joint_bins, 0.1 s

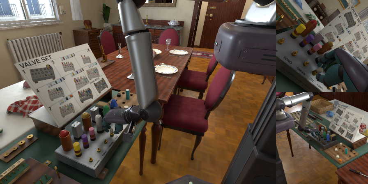R joints -15 94 13 98 27 -72 -23, 471 130 97, 29 -20 -94, 96 7 28, 18, tips 15 30 125, 24 63 126, 6 64 125, -10 40 62, -22 40 55. Torso joints 967. Base. Camera 183 541 558, 34 -81 -49, -92 -40 2

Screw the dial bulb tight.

129 128 110 126 83 130 136 49 128 128 128 128 128 128 128 128 128 128 128 128 128 128 128 128 128 128 128
